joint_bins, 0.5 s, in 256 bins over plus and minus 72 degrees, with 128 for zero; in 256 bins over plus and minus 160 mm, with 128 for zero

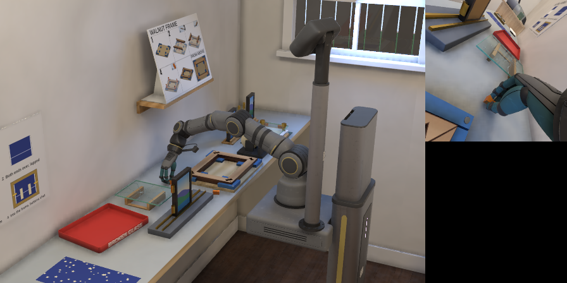R joints 6 61 -10 54 49 73 -108, 599 3 16, 0 0 -100, 20 98 0, 6, tips 13 30 105, 18 49 105, 3 50 105. Torso joints 484. Base. Camera -591 2002 1102, 41 -83 -37, -90 -44 0

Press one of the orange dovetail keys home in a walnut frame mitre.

124 100 120 162 126 113 142 0 128 128 128 128 128 128 128 128 128 128 128 128 128
